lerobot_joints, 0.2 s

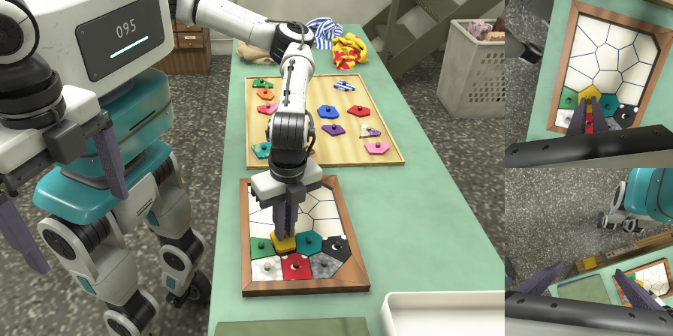R joints 114 75 -84 130 -65 108 -120, 299 -300 310, 0 0 -100, 0 100 0, 128. L joints 73 12 -89 83 74 -86 34, 458 13 53, 0 1 -100, 61 80 1, 13. Torso joints 401. Base. Camera 662 -503 687, -36 68 -64, 89 46 -2
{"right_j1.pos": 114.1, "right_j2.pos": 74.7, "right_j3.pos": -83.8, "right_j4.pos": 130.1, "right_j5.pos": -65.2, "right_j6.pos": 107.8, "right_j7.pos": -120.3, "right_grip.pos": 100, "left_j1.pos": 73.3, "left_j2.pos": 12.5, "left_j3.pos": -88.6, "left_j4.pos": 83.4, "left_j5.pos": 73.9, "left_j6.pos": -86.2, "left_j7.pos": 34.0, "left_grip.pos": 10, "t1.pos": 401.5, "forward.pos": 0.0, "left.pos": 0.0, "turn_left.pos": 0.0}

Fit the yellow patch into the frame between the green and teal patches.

{"right_j1.pos": 114.1, "right_j2.pos": 74.7, "right_j3.pos": -83.8, "right_j4.pos": 130.1, "right_j5.pos": -65.2, "right_j6.pos": 107.8, "right_j7.pos": -120.3, "right_grip.pos": 100, "left_j1.pos": 73.0, "left_j2.pos": 12.2, "left_j3.pos": -88.8, "left_j4.pos": 82.8, "left_j5.pos": 73.6, "left_j6.pos": -85.8, "left_j7.pos": 33.7, "left_grip.pos": 0, "t1.pos": 401.5, "forward.pos": -0.1, "left.pos": 0.0, "turn_left.pos": 0.0}
